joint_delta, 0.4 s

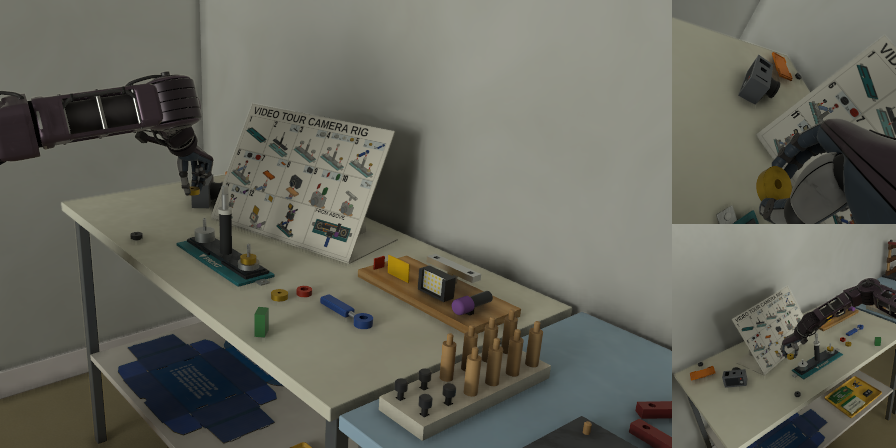R joints 98 30 -114 88 -115 46 -121, 605 -70 123, 0 0 -100, 97 26 0, 26, tips 13 20 104, 20 58 105, 5 59 105, -8 34 48, -18 34 44. Torso joints 585. Base. Camera -530 -1270 636, 77 54 -34, 59 -81 3

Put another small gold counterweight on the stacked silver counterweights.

R500498500499500501500485t501516496i499492498m500492498r500500500l500500500 B473462481
